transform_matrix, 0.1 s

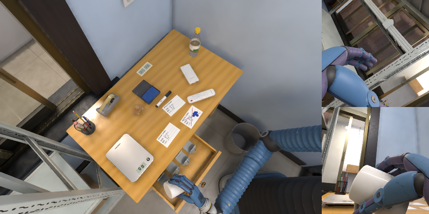R 686 -164 829, 87 -40 -28, -1 -59 81, 78, tips 14 -4 145, 23 91 143, 6 88 142, -11 85 138. L 723 57 1137, 36 -92 17, -93 -36 4, 116, tips 15 27 139, 23 -111 142, 6 -111 142, -11 -111 137. Camera 698 -185 1788, 1 -38 -92, -100 8 -4
right matrix: 0.485 -0.014 0.875 0.686 0.700 -0.593 -0.397 -0.164 0.524 0.805 -0.278 0.829; gripper: 0.078; thumb: 0.014 -0.004 0.145; index: 0.023 0.091 0.143; middle: 0.006 0.088 0.142; ring: -0.011 0.085 0.138
left matrix: -0.028 -0.932 0.362 0.723 0.175 -0.362 -0.916 0.057 0.984 0.038 0.173 1.137; gripper: 0.116; thumb: 0.015 0.027 0.139; index: 0.023 -0.111 0.142; middle: 0.006 -0.111 0.142; ring: -0.011 -0.111 0.137

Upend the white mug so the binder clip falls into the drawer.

right matrix: 0.402 -0.140 0.905 0.678 0.667 -0.632 -0.394 -0.167 0.627 0.762 -0.161 0.830; gripper: 0.063; thumb: 0.016 0.029 0.148; index: 0.021 0.065 0.139; middle: 0.006 0.074 0.139; ring: -0.010 0.078 0.136
left matrix: -0.028 -0.932 0.362 0.722 0.174 -0.361 -0.916 0.057 0.984 0.037 0.172 1.137
